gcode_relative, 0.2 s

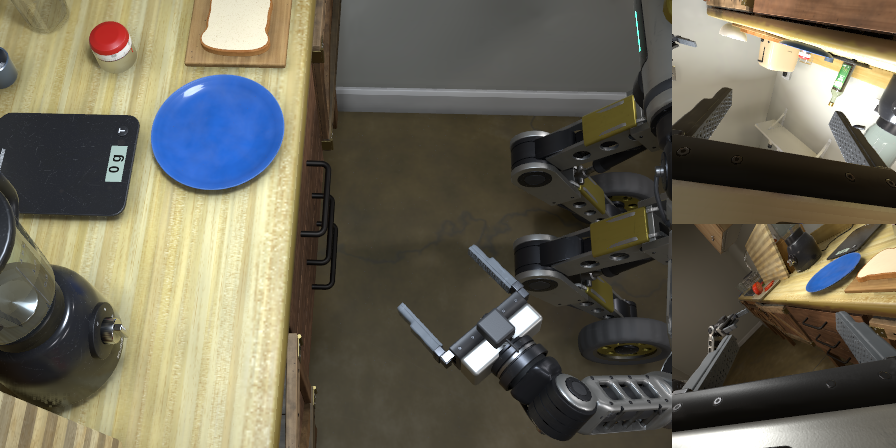R 405 -151 280, 48 88 -7, 79 -46 -41, 110. L 390 394 221, 67 -74 -7, 74 67 -4, 110. Camera 453 784 1241, 7 -42 -91, -100 -6 -5

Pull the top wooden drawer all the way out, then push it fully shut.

G4 P0
